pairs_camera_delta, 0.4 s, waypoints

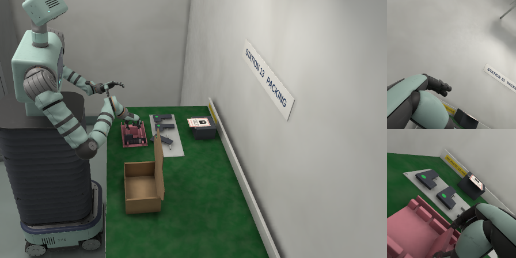R -310 -6 1756, -7 73 69, 97 -11 21, 25, tips 12 12 104, 13 63 105, 6 37 55. L -453 -224 1947, 58 50 -64, -77 60 -23, 81, tips 13 10 103, 18 -89 104, 3 -89 105. Base. Camera 1123, 11 -80 -59

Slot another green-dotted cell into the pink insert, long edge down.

R: position x=-10 y=-1 z=-3 rotation rx=+0.0 ry=+0.1 rz=+0.0 grip=-15 thumb thumb_x=+1 thumb_y=+17 thumb_z=-3 index index_x=+2 index_y=-17 index_z=-4 middle middle_x=+0 middle_y=+0 middle_z=-2 | L: position x=+0 y=+0 z=+0 rotation rx=+0.1 ry=+0.0 rz=+0.0
